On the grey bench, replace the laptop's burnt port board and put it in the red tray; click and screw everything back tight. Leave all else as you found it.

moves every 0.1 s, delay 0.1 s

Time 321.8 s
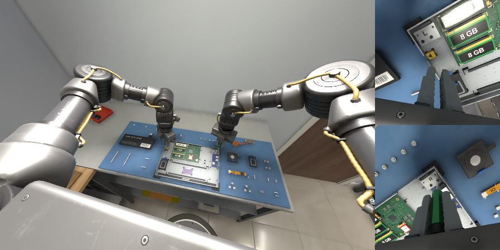C548 R546646344500600500594500465016e584540311 L472651348492599494561500421009e425554344 E514548

R500499500500442500500e500500500
R500500500500443500500e499499500
R500500500500443500500e500500500
R499500499500443500500e499499500
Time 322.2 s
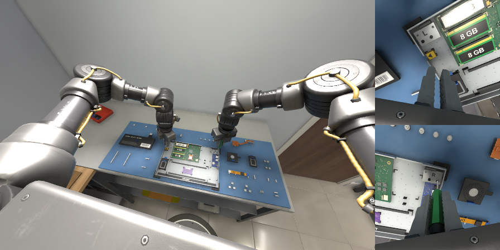C548 R546645344500600500593500536016e584539311 L472651348492599494561500421009e425554344 E514548

R500500499500442500500e500500500
R500499499500442500500e500500500
R500500499499442500500e501501500
R500500500499447500500e502503500
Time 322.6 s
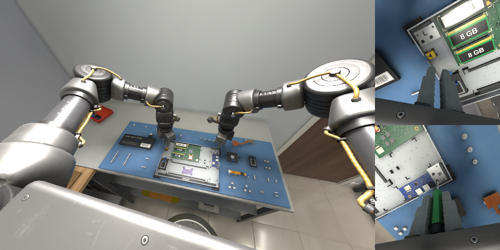C548 R545645344500600500536500593016e584539311 L472651348492599494561500421009e425554344 E514548

R500501500500465500500
R500502500
R500503500500498500500
R500503500
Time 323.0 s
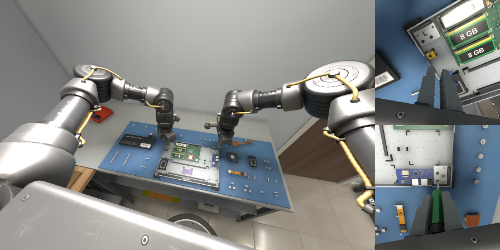C548 R545646344500600500496500600016e584540311 L472651348492599494561500421009e425554344 E514548

hold
hold
R500502500500507500500
R500502500500517500500
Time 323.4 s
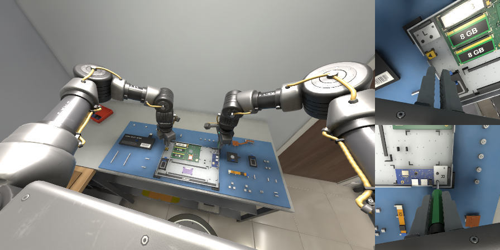C548 R546646344500600500497500600016e584541312 L472651348492599494561500421009e425554344 E514548

R500502500500534500500
R500502500500549501500
R500502500500557501500
R500502500500559500500
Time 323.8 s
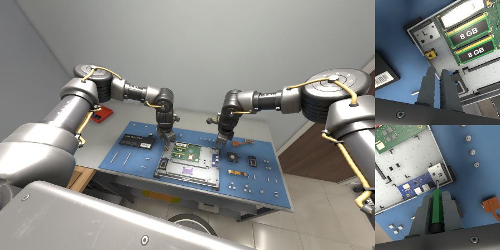C548 R546646344500600500549500587016e586544312 L472651348492599494561500421009e425554344 E514548

R500502500500558500500
R500502500501558500500
R500502500501559500500
R501502501500559501500e505511499
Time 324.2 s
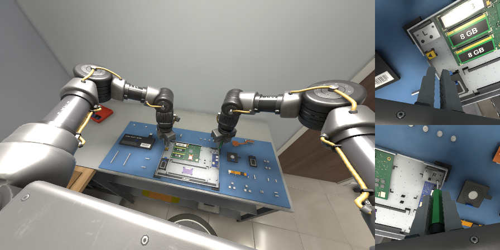C548 R546647344501600500597499523016e589550311 L472651348492599494561500421009e425554344 E514548

R501502501500558501500e503505499
R500502500500558500500e501503499
R500502500501558499500e499501501
R500502500500558500500e500499501
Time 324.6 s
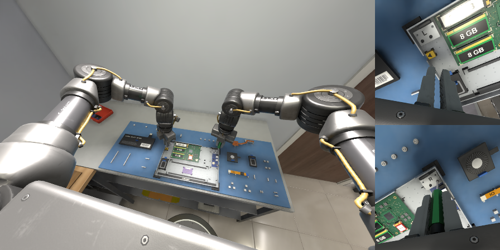C548 R546647344500600500582500443016e590553311 L472651348492599494561500421009e425554344 E514548

R501502500500558500500e501501499
R500502500500558500500e500501500
R500502500500558500500e500502500
R500502500500558500500e500502501
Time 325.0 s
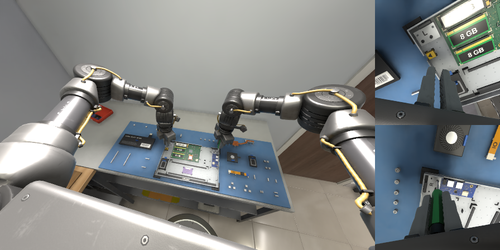C548 R546646344500600500514500401016e590553311 L472651348492599494561500421009e425554344 E514548

R500502500500558500500e500502501
R500502500500558500500e500500501
R500502500500558500500e500502500 Le499500500
R500502500500558500500e500501501
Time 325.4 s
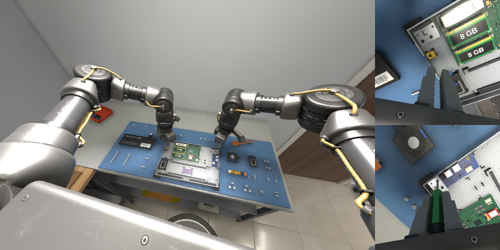C548 R546646344500600500436500423016e590552311 L472651348492599494561500421009e425553344 E514548

R500502500500557500500e500503501
R500502500500554500500
R500502500500536500500
hold
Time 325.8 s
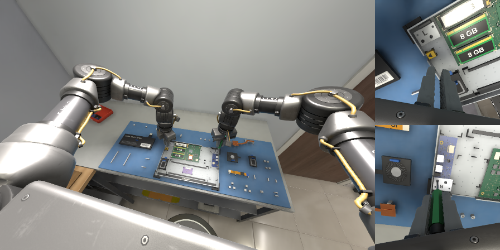C548 R546646344500600500401500490016e591554311 L472651348492599494561500421009e425554344 E514548

hold
hold
R500499500500492500500
R500496500500482500500
